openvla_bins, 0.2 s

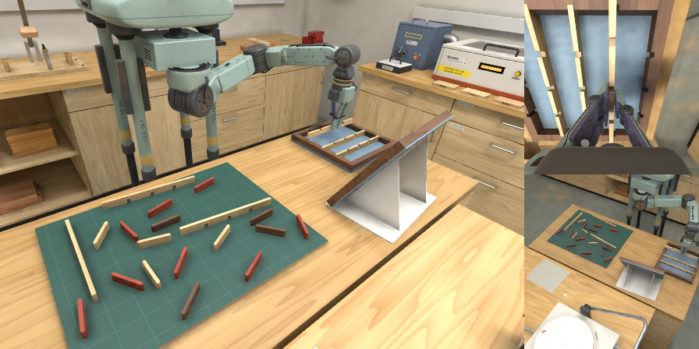R 273 -191 1189, -5 84 54, -64 -45 63, 7. Base. Camera 548, 4 -84 -55

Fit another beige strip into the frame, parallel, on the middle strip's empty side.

133 128 139 128 128 128 0 128 128 128
